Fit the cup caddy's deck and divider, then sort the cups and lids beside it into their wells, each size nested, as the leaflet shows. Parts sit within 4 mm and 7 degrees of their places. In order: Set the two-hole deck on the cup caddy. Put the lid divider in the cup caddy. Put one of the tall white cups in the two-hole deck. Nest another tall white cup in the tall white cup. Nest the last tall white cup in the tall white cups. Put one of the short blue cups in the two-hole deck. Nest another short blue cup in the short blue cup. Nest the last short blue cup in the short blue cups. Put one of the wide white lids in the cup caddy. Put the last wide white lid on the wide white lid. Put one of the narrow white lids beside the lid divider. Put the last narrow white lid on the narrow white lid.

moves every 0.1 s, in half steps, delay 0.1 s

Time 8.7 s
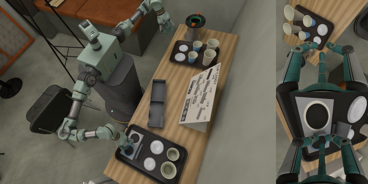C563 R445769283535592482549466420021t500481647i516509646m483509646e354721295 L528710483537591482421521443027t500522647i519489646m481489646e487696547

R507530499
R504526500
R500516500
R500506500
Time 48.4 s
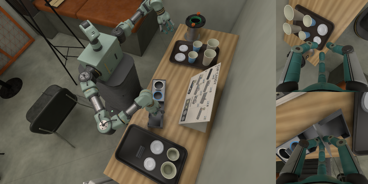C563 R495753335521598496410518461000t500493646i510506647m494503646e424705299 L528710483536591482421520443027t500522647i519489646m481489646e487697547

R494508506492498498500
R497510505494498499500
R498512504
R497512501
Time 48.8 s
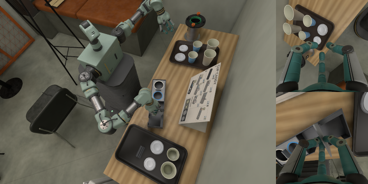C563 R494755336522597492410517459001t500493646i510506647m494503646e425705300 L528710483536591482421520443027t500522647i519489646m481489646e487697547

R496510498
R496510500
R497510501
R497512501
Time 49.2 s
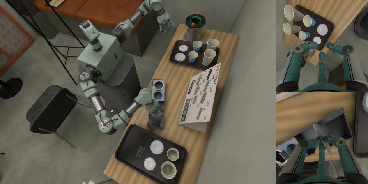C563 R494757336522597492410517459001t500493646i510506647m494503646e425706300 L528710483536591482421520443027t500522647i519489646m481489646e487697547

R498512499
R498512499
R496510498i484488489
R496510498
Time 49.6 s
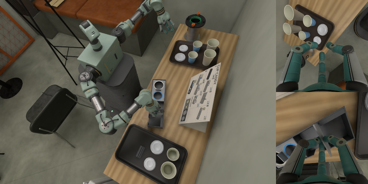C563 R494760336522597492410517459001t500493646i510506647m494503646e425708300 L528710483536591482421520443027t500522647i519489646m481489646e487697547

R496510498
R498512499
R498512499
R498512499
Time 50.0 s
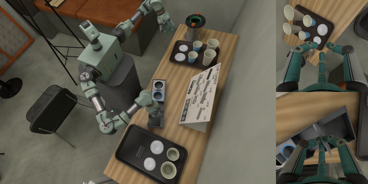C563 R494762336522597492410517459001t500493646i510506647m494503646e424709300 L528710483536591482421520443027t500522647i519489646m481489646e487697547

R497510501
R497510501
R497510501
R498512499
